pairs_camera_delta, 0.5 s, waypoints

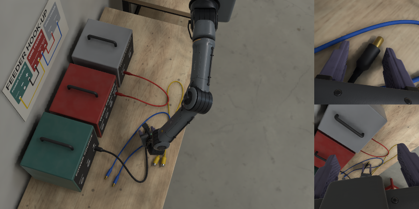R -206 -545 1734, -5 52 85, 84 -43 31, 94. L -53 135 2015, -24 -30 92, 95 -28 16, 54. Base. Camera 1913, 2 -41 -91

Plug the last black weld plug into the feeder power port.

L: position x=+0 y=+0 z=+0 grip=-53
